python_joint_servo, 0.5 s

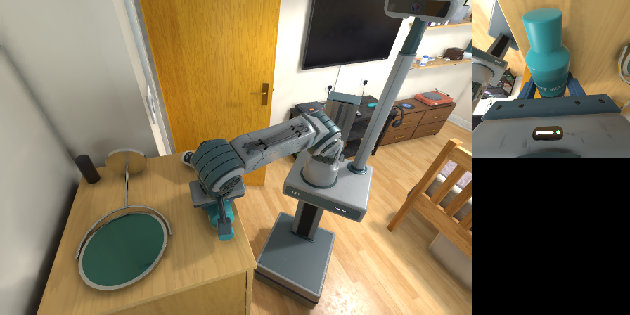R joints 0 45 -33 38 0 111 -71, 607 -185 28, -30 -29 -91, 71 -71 -1, 57. Torso joints 615. Camera 902 44 481, -66 -38 -64, -48 88 -2
arm.servo_j([0.000, 0.787, -0.572, 0.665, -0.006, 1.933, -1.247])
arm.gripper.move(0.057)
torso.move(0.615)

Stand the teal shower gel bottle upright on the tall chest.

arm.servo_j([0.126, 0.695, -0.457, 0.572, 0.215, 1.947, -1.251])
arm.gripper.move(0.047)
